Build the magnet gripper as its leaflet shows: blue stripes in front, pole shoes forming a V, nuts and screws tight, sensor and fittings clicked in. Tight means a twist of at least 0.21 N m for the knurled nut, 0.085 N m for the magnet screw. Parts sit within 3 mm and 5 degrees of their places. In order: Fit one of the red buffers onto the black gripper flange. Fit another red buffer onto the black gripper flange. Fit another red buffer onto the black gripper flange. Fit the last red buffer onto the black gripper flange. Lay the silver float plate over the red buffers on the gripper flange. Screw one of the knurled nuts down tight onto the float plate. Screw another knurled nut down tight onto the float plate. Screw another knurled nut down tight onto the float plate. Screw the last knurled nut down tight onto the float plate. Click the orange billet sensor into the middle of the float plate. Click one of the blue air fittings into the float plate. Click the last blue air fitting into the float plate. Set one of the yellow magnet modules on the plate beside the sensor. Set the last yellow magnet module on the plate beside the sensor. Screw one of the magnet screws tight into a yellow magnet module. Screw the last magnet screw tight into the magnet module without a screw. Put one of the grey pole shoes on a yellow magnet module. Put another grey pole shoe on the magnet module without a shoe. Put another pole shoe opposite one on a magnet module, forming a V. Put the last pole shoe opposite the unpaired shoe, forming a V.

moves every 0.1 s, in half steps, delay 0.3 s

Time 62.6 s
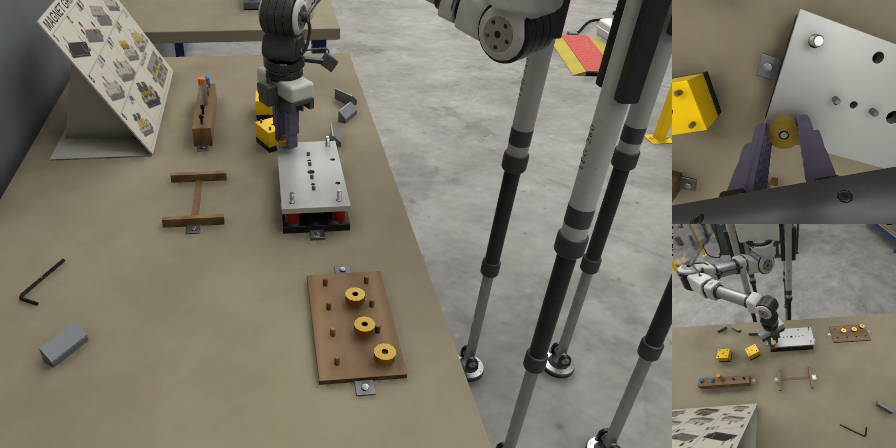C536 R477639506500600500552501414025e516575587

R500500500500614500500
R500500500500614500500
R500500500500614500500
R500500500500614500500e502480494
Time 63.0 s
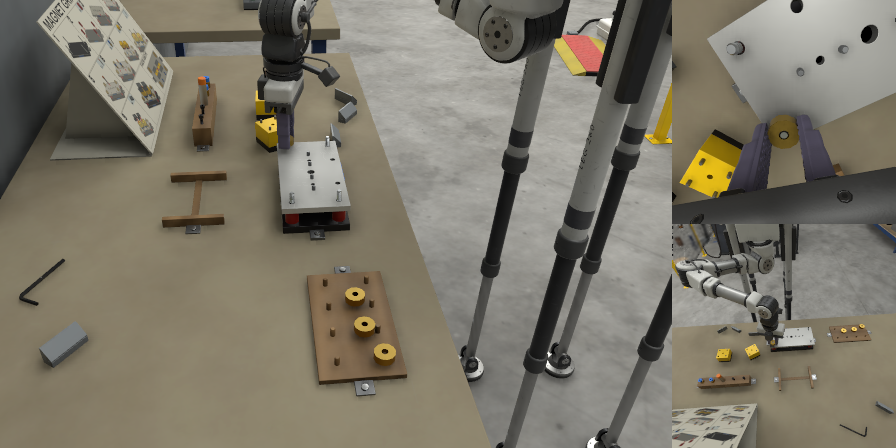C536 R478639506500600500485500401025e516571587

R500500500500616500500
R500500500500608500510
R500500500500570500500
R500500500500530500500
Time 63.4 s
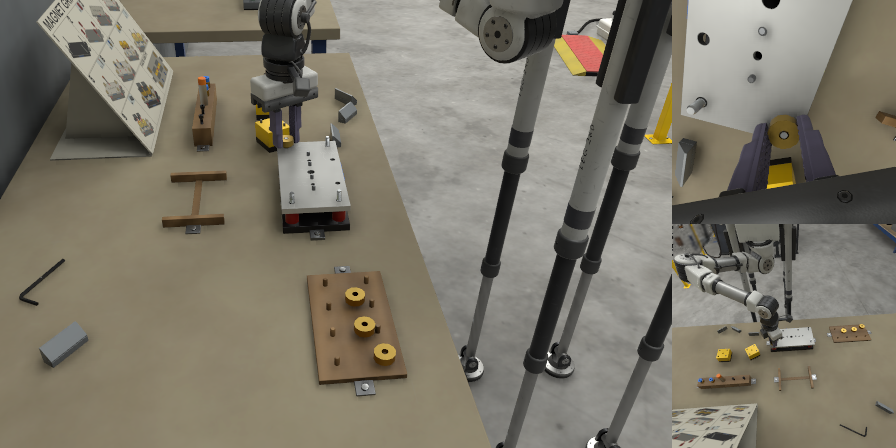C536 R477639506500600501414500450025e517566585

hold
hold
hold
hold
